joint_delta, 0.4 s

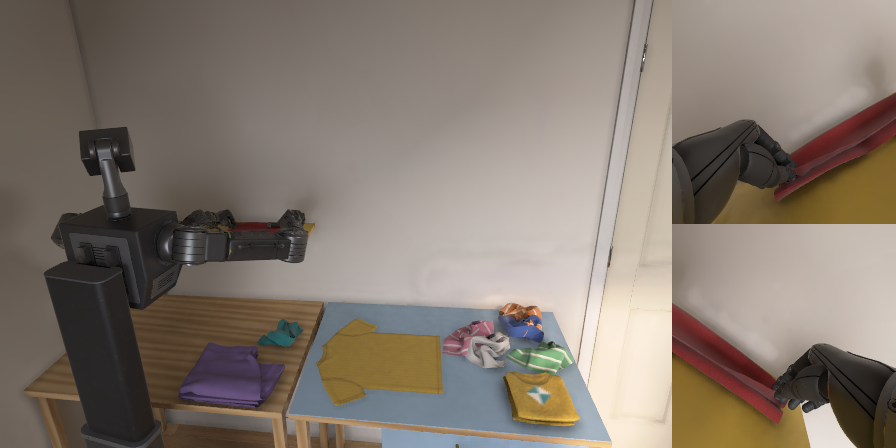R joints 69 41 -76 74 30 -20 55, 740 -195 1198, 52 24 -82, 82 14 56, 0, tips 11 40 104, 18 43 106, 3 38 105, -10 38 102, -23 40 92. L joints 43 13 -40 87 -9 -54 59, 697 55 1196, 58 -19 -80, -82 -15 -56, 0, tips 11 -34 105, 17 -41 105, 4 -39 106, -11 -38 102, -23 -40 92. Torso joints 939. Base. Camera -928 -1002 1906, 87 33 -36, 33 -94 -5

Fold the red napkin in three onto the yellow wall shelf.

R494514500524499487502500t503517494i499491496m500495498l500501500 L493501497515502480494500t503482493i499508497m500505496l500499500 B500500500
